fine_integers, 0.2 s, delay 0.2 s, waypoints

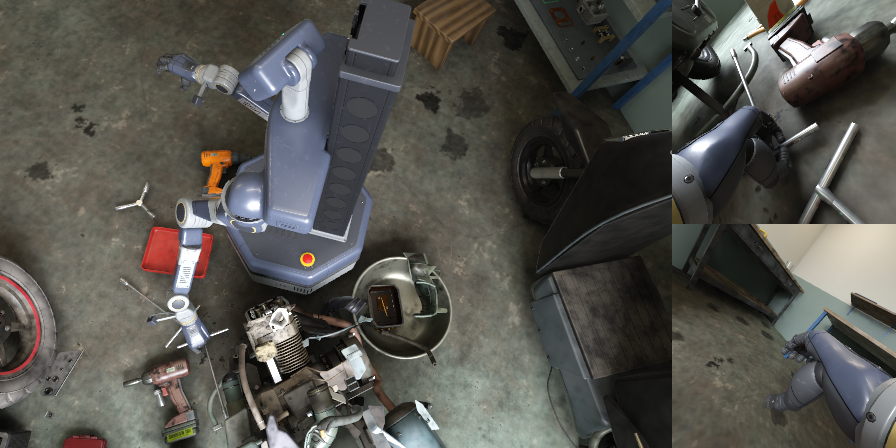R 509 -252 420, 55 -11 -83, 81 -17 56, 70, tips 14 5 125, 21 90 126, 4 90 125, -12 90 121, -27 90 109. L 234 497 5, 0 0 -100, 62 -78 0, 0, tips 17 -37 106, 18 -58 108, 6 -44 65, -10 -42 58, -22 -41 52. Base. Camera -110 610 1641, -2 -38 -92, -97 -22 11
50925,-25222,41982,20375,16635,5147,6988,1448,477,12468,2131,8956,12574,376,8974,12510,-1248,9025,12126,-2711,8993,10892,23384,49707,491,29610,10376,20,0,1740,-3708,10565,1837,-5772,10768,638,-4408,6453,-972,-4210,5770,-2170,-4129,5243,0,0,0

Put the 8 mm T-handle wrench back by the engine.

50905,-25261,41992,20411,16643,5129,7092,1436,405,12483,2126,8950,12577,371,8970,12515,-1252,9012,12127,-2734,9171,10880,23874,51655,3664,28489,11668,149,9,1880,-4761,10021,2084,-4717,10141,638,-4503,6274,-1076,-4301,5592,-2155,-4158,5135,-17,-39,0
